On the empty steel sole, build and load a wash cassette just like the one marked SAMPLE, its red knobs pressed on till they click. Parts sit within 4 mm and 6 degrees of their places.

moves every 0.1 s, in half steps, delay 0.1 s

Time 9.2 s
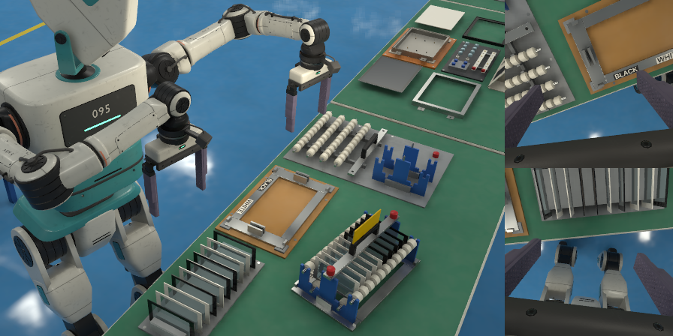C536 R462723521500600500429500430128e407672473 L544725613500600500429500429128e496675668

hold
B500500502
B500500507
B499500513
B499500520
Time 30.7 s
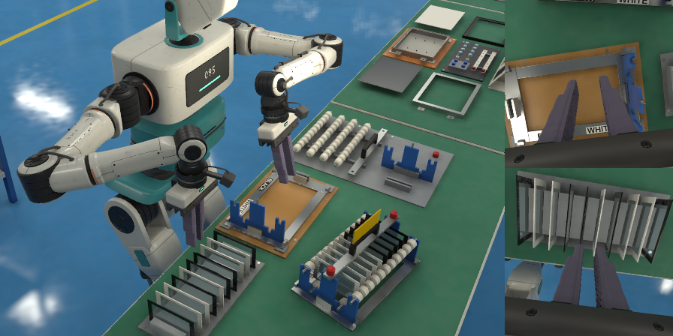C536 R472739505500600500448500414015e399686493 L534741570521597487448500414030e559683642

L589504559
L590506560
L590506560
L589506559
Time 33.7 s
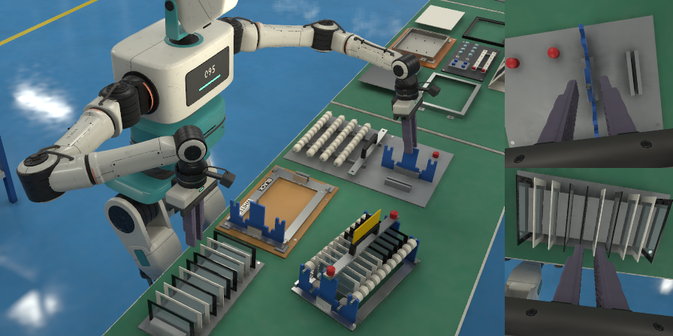C536 R472739505500600500448500414015e399685493 L629758626521597487449500414030e562694688

L503524498
L502514499
hold
hold
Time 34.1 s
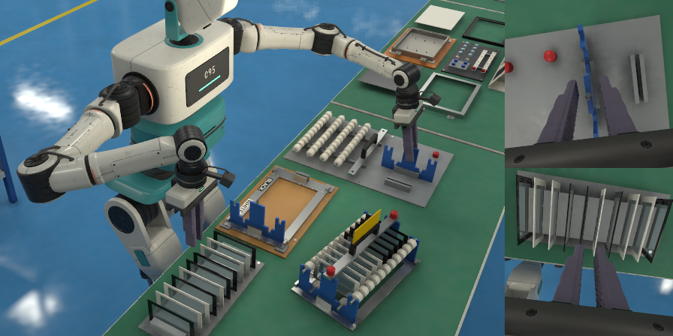C536 R472739505500600500448500414015e399686493 L630764626521597488449500414030e562696687

L499500498500500500470
hold
L500500500
hold
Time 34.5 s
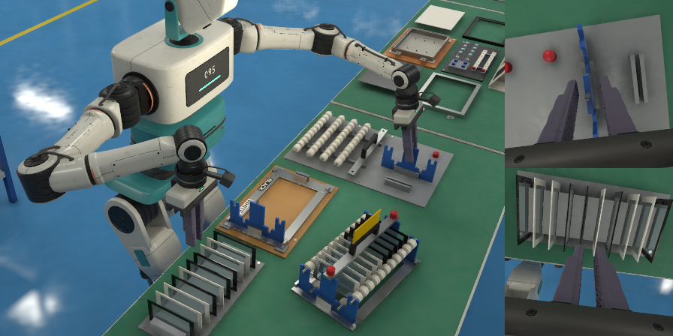C536 R472739505500600500448500414015e399686493 L629764625521597487449500414024e562696687

hold
hold
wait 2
L500470500
L497440499
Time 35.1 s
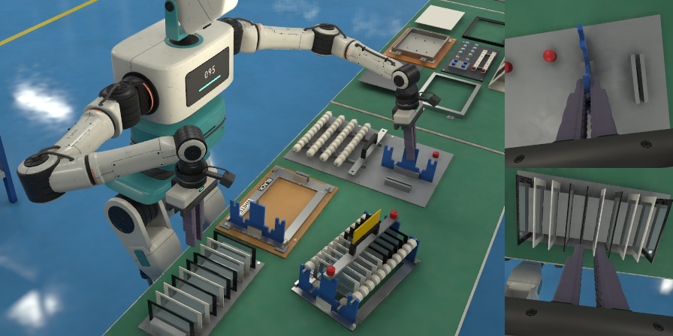C536 R472739505500600500448500414015e399686493 L630762626521597488449500414006e562695687

L487422498
L472424496
L444440492
L416460485
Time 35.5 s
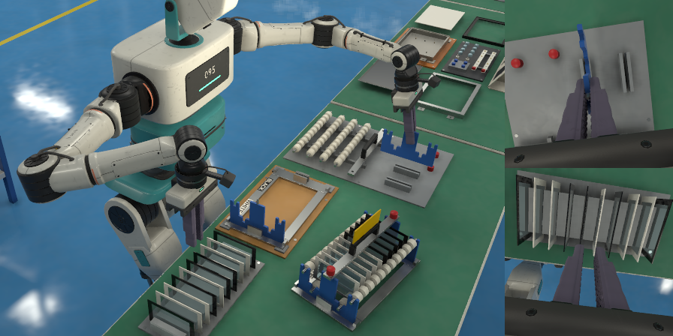C536 R472739505500600500448500414015e399686493 L623746624522597487449500414006e561690691

L401480483e489486537
L394492482
L392500483
L392502483
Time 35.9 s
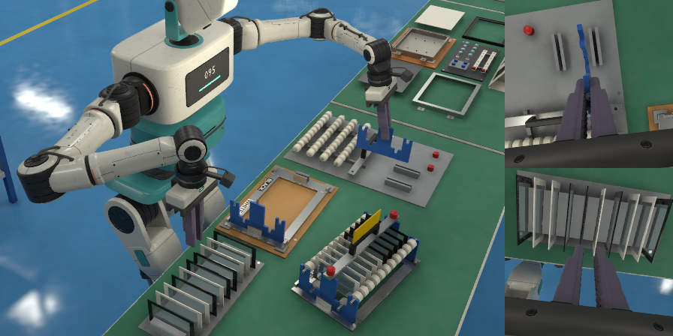C536 R472739505500600500448500414015e399686493 L600743621522597487449501414006e559688699

L391502482
L391502482
L391504482
L391508482
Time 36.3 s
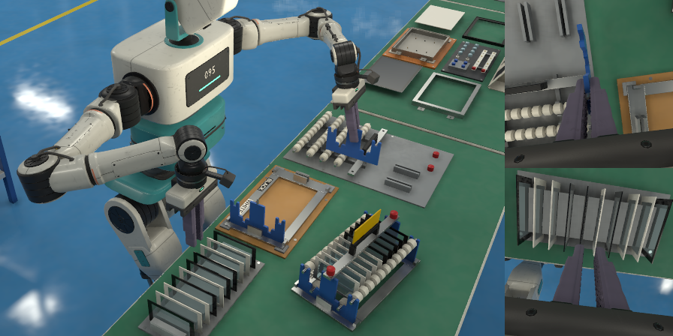C536 R472739505500600500448500414015e399686493 L579743617522597488449501414006e558688700

L391514482
L394522482e512502469
L404526483
L419526486
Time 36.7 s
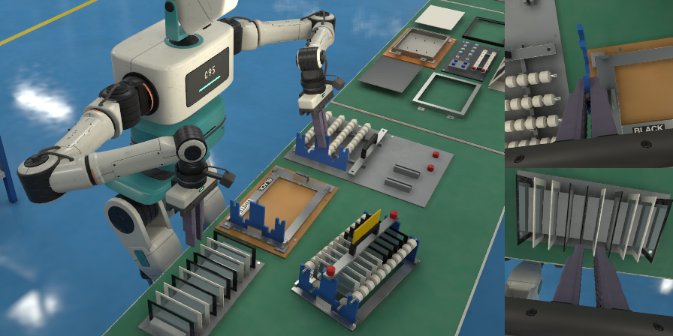C536 R472739505500600500448500414015e399686493 L554747613522597487449501414006e561689693

L444522492
L470512497
L489504497
L497502499
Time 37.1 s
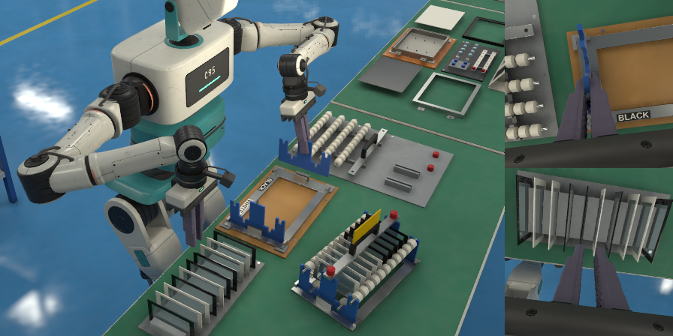C536 R472739505500600500448500414015e399686493 L546750612522597488449500414006e562691689

hold
hold
L500518500
L497534499
L500542500
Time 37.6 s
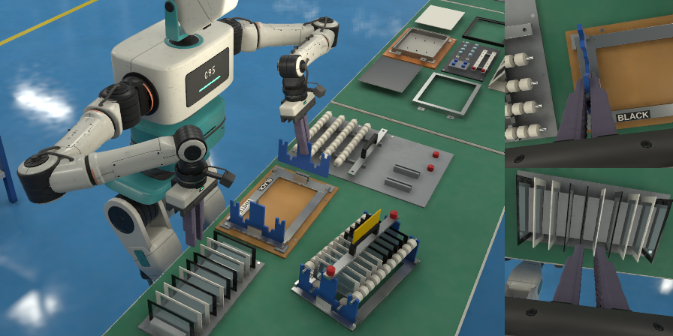C536 R472739505500600500448500414015e399686493 L546754612521597488449500414006e562693689

L500540500
L500532500
L500522500
L500510500
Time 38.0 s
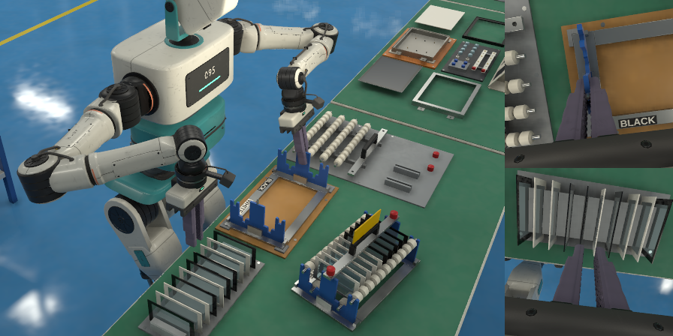C536 R472739505500600500448500414015e399686493 L546761612521597487449500414006e561697689

hold
hold
L500502500500500500531
hold
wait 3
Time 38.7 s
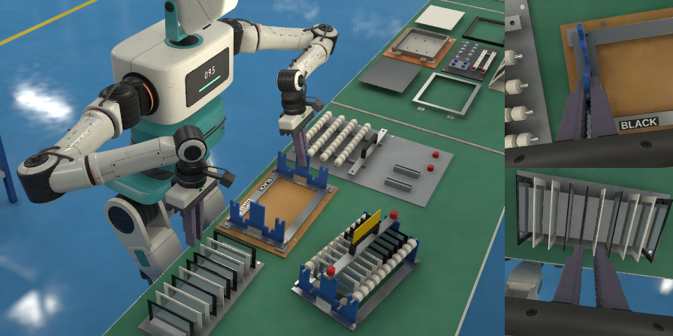C536 R472739505500600500448500414015e399686493 L546762612521597488449500414022e561697689

hold
hold
hold
L500472500
L500442500
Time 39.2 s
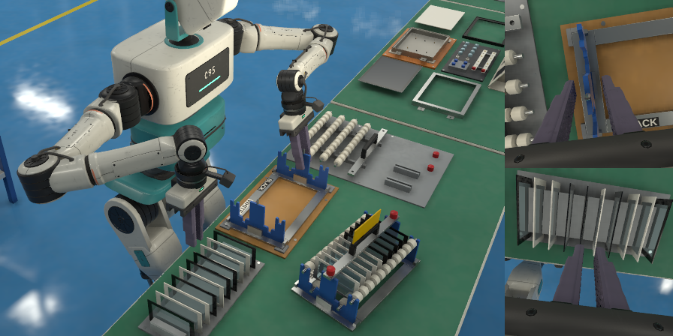C536 R472739505500600500448500414015e399686493 L545762612521597488449500414037e561696689

L500424500e505456497
L501422502500502500500
L510440508501508502500
L519466519504518502500
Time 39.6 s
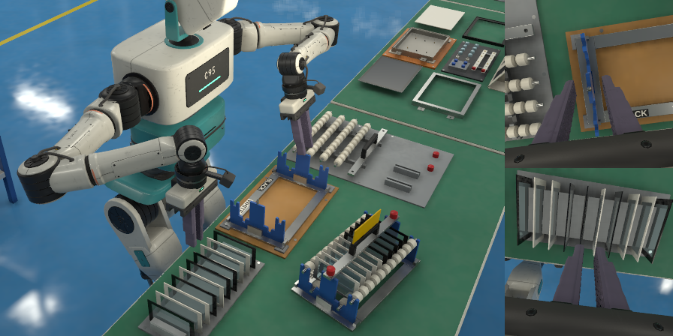C536 R472739504500600500448500414015e399686493 L546745612521597487447500415037e561688691

L528486527505526501500
L533498532505532501500
L535506535505536501500
L535510535507536500500
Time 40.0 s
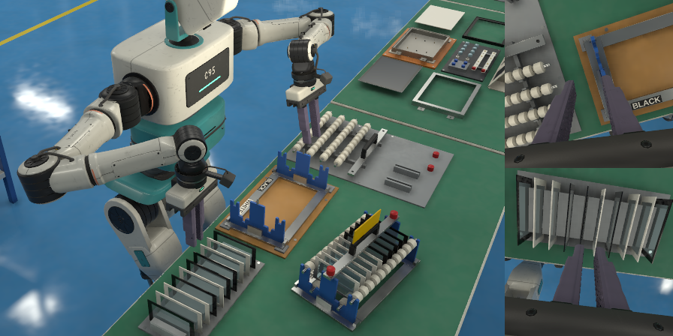C536 R472739505500600500448500414015e399686493 L552743619517598486430502428037e557688702

L536514537507536500500
L538516536505536501500
L536516537505536501500
L535516535507536500500
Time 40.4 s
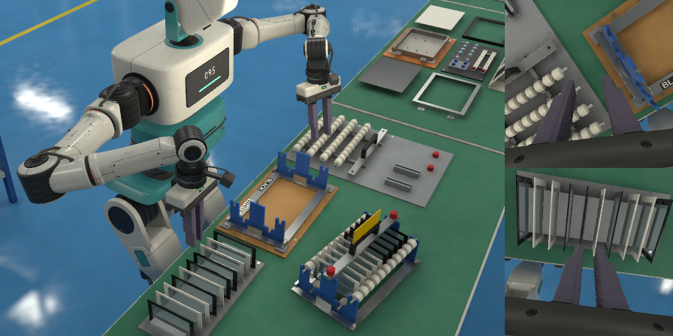C536 R472739505500600500448500414015e399686493 L560746627512598487413504450037e552689711

L535516535507536500500
L536516537507536500500
L536516537507536500500
L536514537507536500500
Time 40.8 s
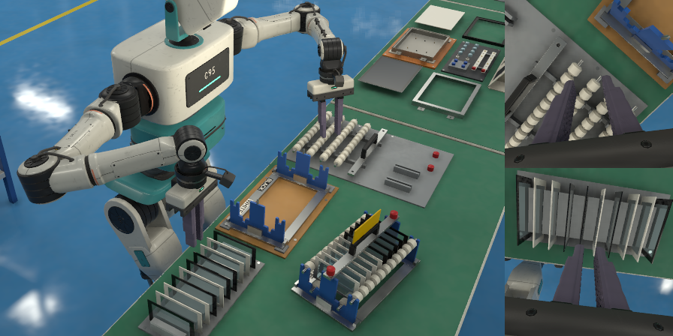C536 R472739505500600500448500414015e399686493 L568749635507599489403505476037e549690716

L536516537505536501500e489496513
L536516537505536501500e491494512
L536516537506536499500
L536516537506534499500
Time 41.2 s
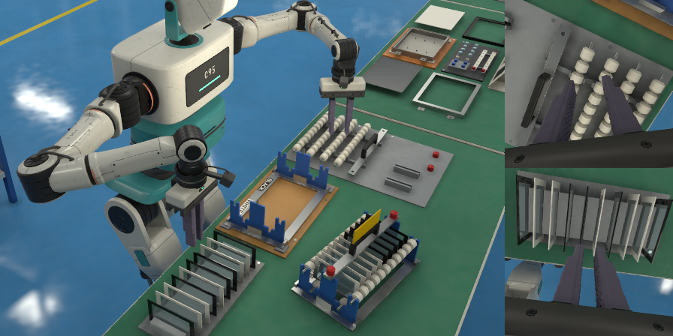C536 R472739505500600500448500414015e399686493 L576753643503600492400504504037e547689719

L538516536507534500500
L536520537507536500500
L536524537505536501500
L536526537505536501500
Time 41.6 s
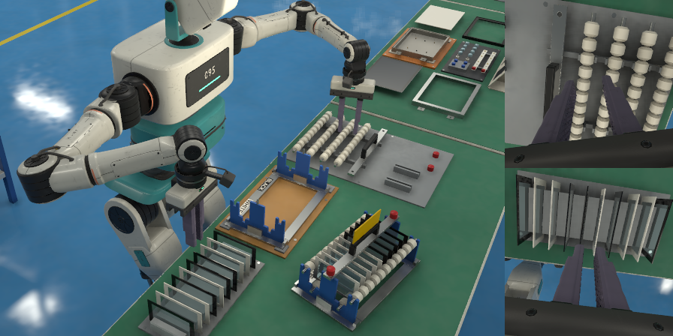C536 R472739505500600500448500414015e399686493 L584757651501600496405502531037e546690719

L532532530507532500500
L524536525504524500500
L515530514502514499500
L506520506
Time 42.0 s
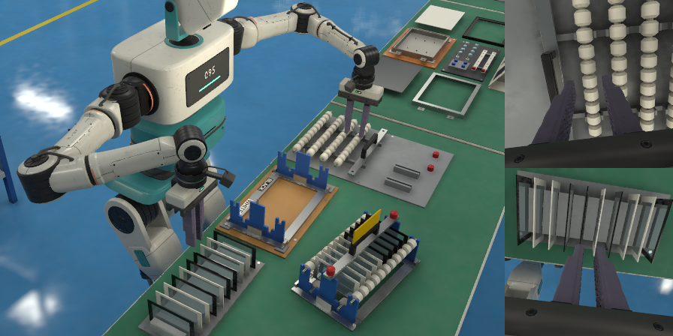C536 R472739504500600500448500414015e399686493 L590764657499600500414500551037e547692718

L500510500
hold
hold
hold
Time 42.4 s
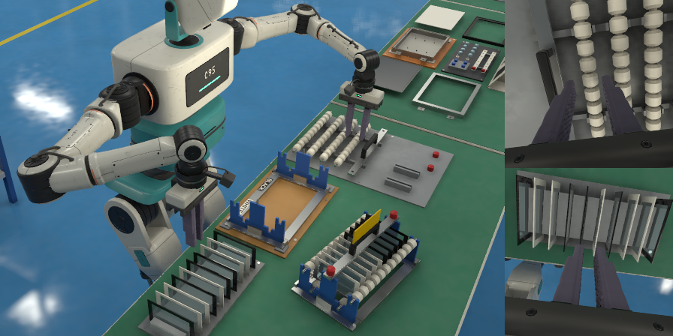C536 R472739505500600500448500414015e399686493 L591766657500600500414500551037e547692718

L501518502
L499534503
L497540502
L498536501
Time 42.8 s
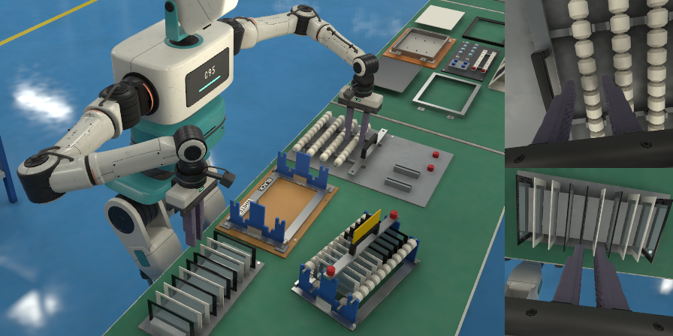C536 R472739505500600500448500414015e399686493 L591771658500600500414500551037e547693718

L500526500
L502514499
L500506500
hold
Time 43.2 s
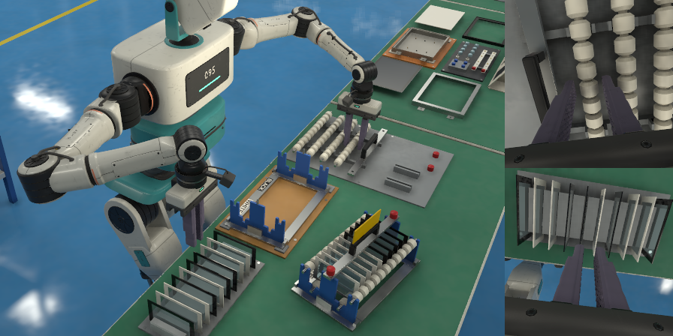C536 R472739505500600500448500414015e399686493 L591776658500600500414500551037e547695718

hold
L500500500500500500463
hold
hold
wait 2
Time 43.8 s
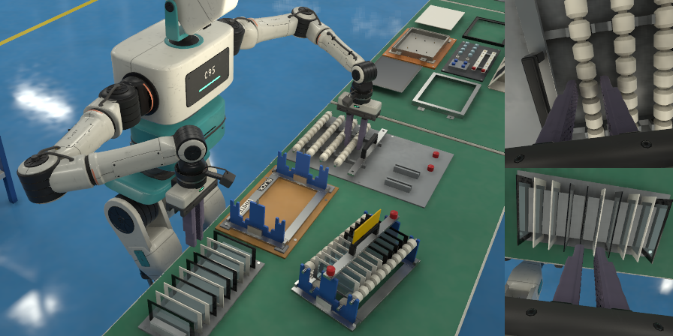C536 R472739505500600500448500414015e399686493 L590776658500600500414500551023e547695718

hold
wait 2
L500472500
L499440498
L496414493
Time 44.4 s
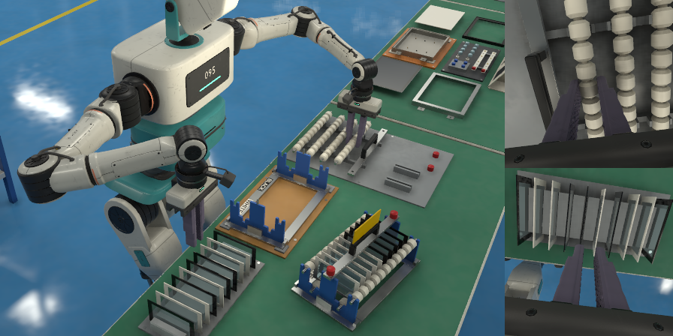C536 R472739505500600500448500414015e399686493 L590770658500600500414500551023e547693719

L490402487e505472497
L479404473
L466418455
L452444436
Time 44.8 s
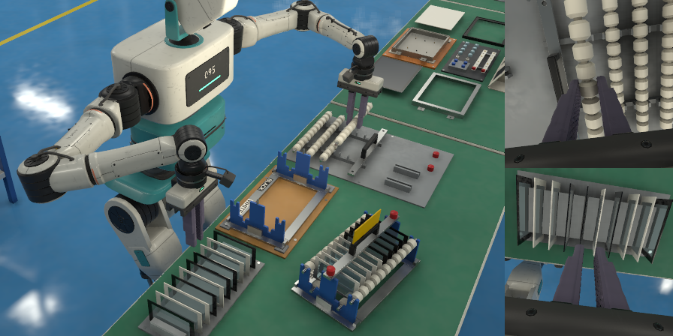C536 R472739505500600500448500414015e399686493 L586750652500600500414500551023e548688717

L444468422
L441486417
L438496413
L437500414e534498435
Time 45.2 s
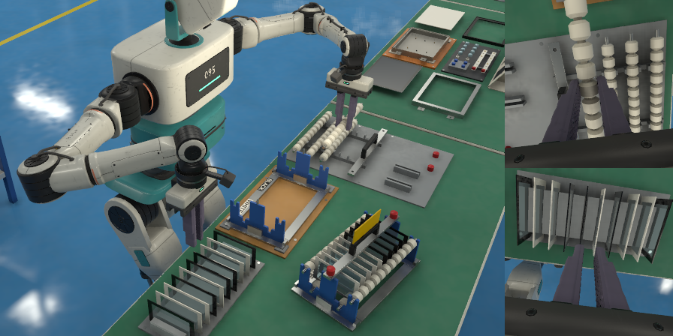C536 R472739505500600500448500414015e399686493 L573745634500600500414500551023e555688706

L437500414e531496432
L437500414e529498424
L437500414e526500419
L438500413e522498412
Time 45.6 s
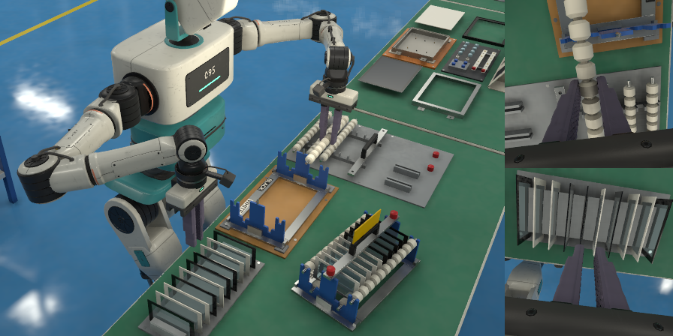C536 R472739505500600500448500414015e399686493 L559746615500600500414500551023e562688689

L440500412
L442500411
L442502411
L444508410
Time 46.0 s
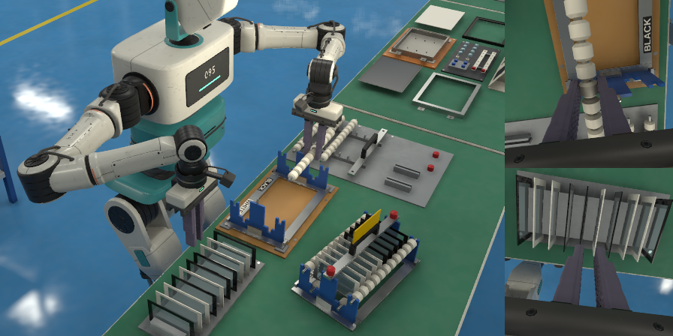C536 R472739505500600500448500414015e399686493 L546746595500600500414500551023e564688667

L447514413
L458526430
L471536452e488512449
L487532478e494510478
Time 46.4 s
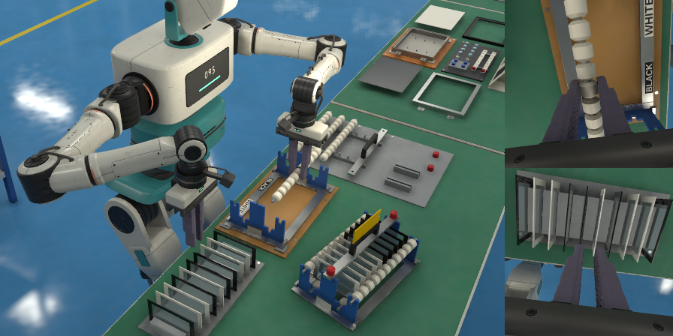C536 R472739504500600500448500414015e399686493 L537751580500600501414500551023e562690652

L496522493
R500500500 L500510500
hold
hold
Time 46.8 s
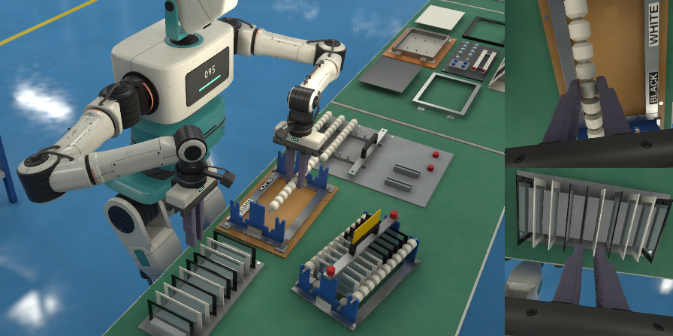C536 R472739504500600500448500414015e399686493 L536755579500600500414500551023e562692649

L500518500
L500540500
L498558501
L500564500
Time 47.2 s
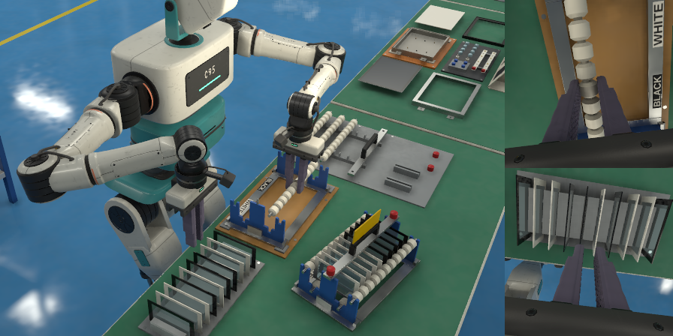C536 R472739504500600500448500414015e399686493 L536761579500600500414500551023e561694649

L500556500
L500544500
L500530500
L500520500
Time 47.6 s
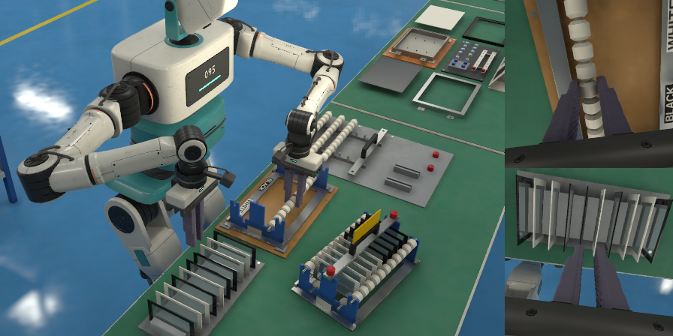C536 R472739504500600500448500414015e399686493 L536773579500600500414500551023e560701650

L500510500
hold
hold
L500500500500500500514
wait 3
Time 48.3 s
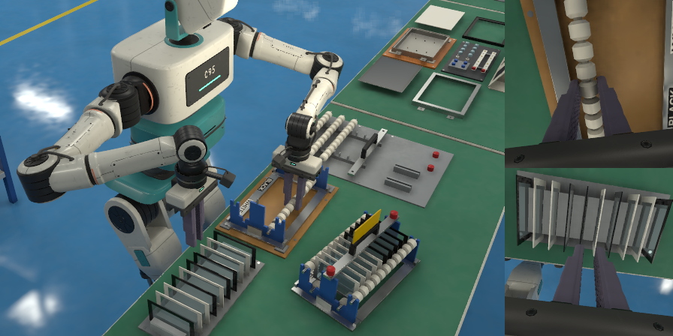C536 R472739504500600500448500414015e399686493 L536774579500600500414500551023e560702650

hold
hold
hold
hold
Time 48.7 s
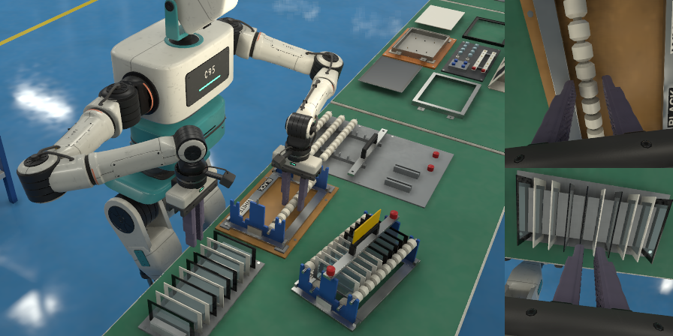C536 R472739504500600500448500414015e399686493 L536774579500600500414500551037e560702650

L500472500
L500440500e506464499
L502414503
L505402509
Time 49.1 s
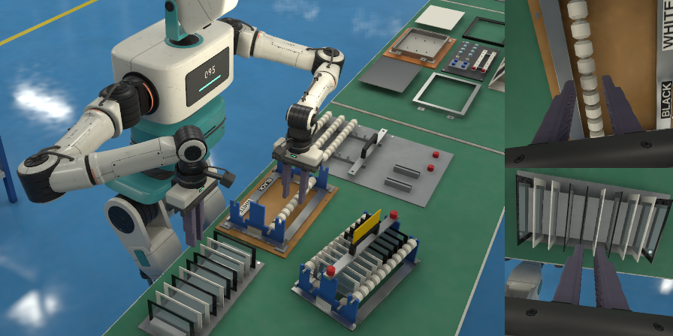C536 R472739504500600500448500414015e399686493 L536763579500600499414500551037e561696650

L516408527
L527422549
L542446570
L551470584
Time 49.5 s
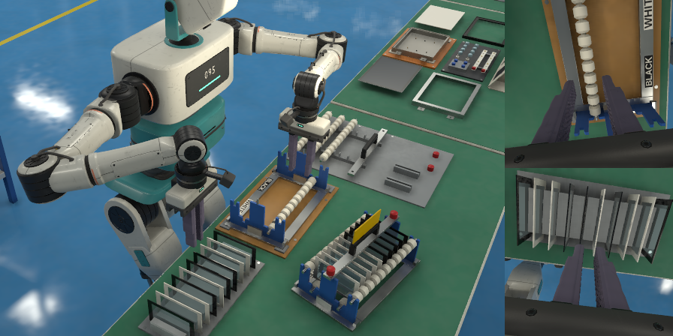C536 R472739504500600500448500414015e399686493 L542746589500600499414501551037e564688661

L555488591e505494597
L556498593e497494600
L556502593
L554504594
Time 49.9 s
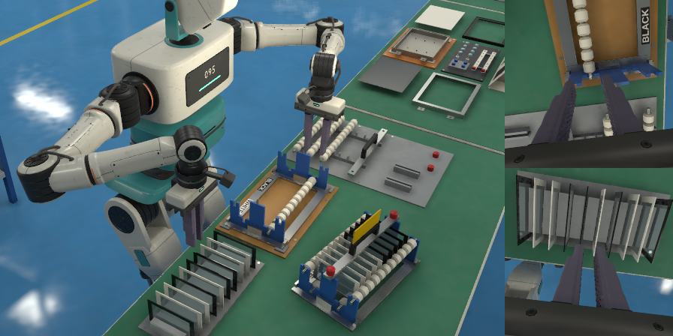C536 R472739504500600500448500414015e399686493 L553744607500600499414500551037e564687678

L551510593
L550516594
L547522593
L544528593
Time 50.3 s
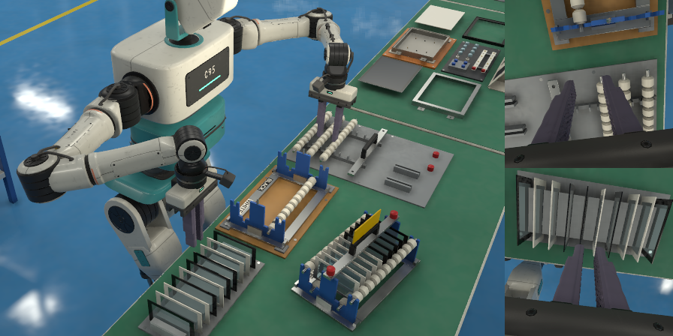C536 R472739504500600500448500414015e399686493 L564747627500600499414500551037e558689700

L542532594
L542534594
L542536594
L540540590502500499500
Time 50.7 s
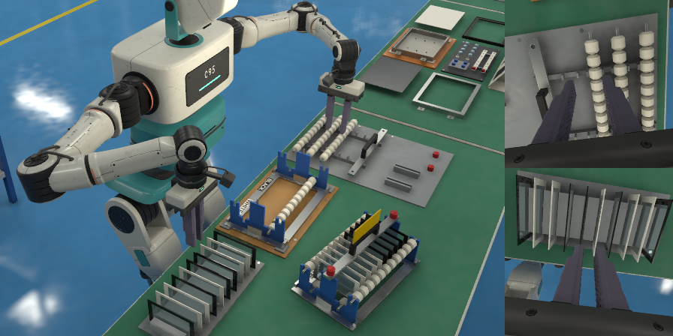C536 R472739504500600500448500414015e399686493 L574755651500600499414500551037e545690720

L534546575
L525550557
L515540533
L504524511
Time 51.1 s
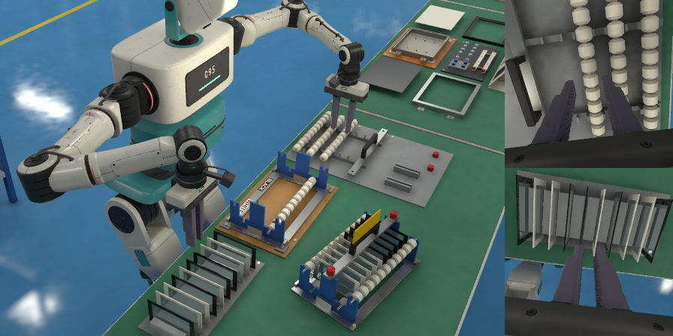C536 R472739504500600500448500414015e399686493 L580764663500600500414500551037e540690726

L501510502
hold
hold
L500518500
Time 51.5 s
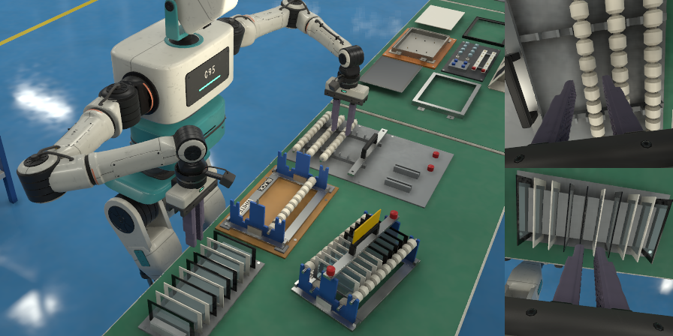C536 R472739504500600500448500414015e399686493 L580766664500600500414500551037e539691726

L497534499
L497540499
L498536501
L500526500
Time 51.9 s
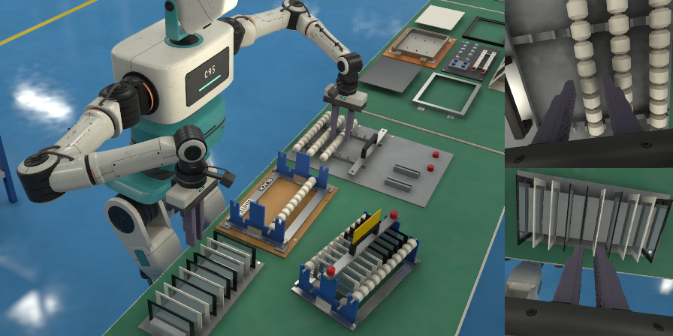C536 R472739504500600500448500414015e399686493 L580773664500600500414500551037e540692726

L500514500
hold
hold
L500500500500500500463
hold
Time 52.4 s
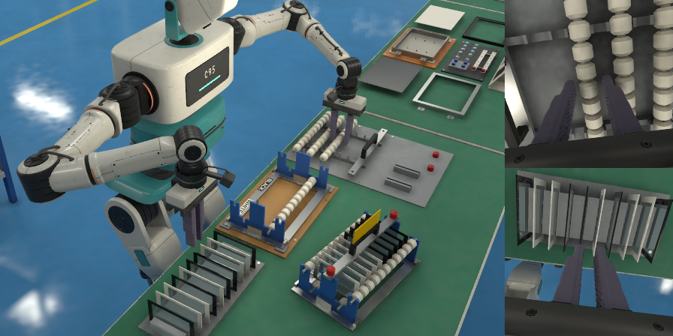C536 R472739504500600500448500414015e399686493 L580776664500600500414500551037e540692726

hold
hold
hold
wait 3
L500470500
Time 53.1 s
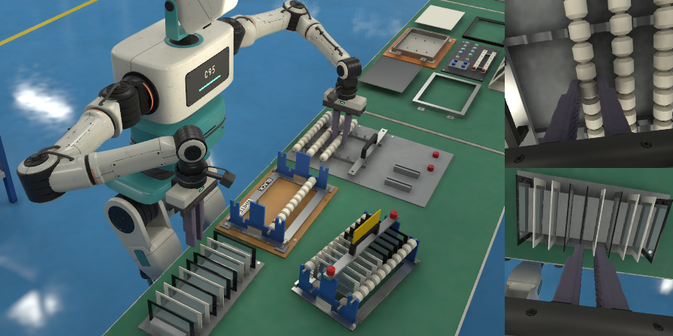C536 R472739504500600500448500414015e399686493 L580776664500600500414500551023e540693726

L499438498
L496414493
L490402487
L475404473
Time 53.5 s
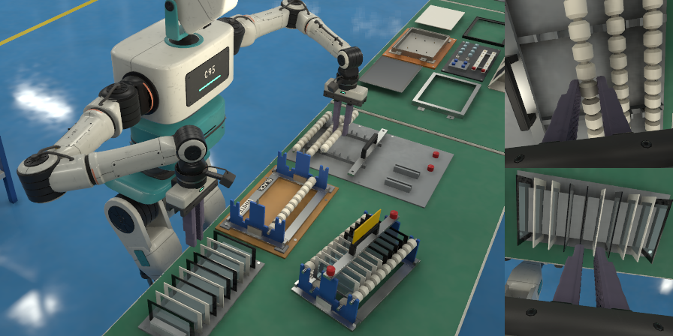C536 R472739504500600500448500414015e399686493 L579762663500600500414500551023e539690727

Re500502500 L461418458e517484485
L446444441e528488476
L433470428e535496465
L428488422e540500455
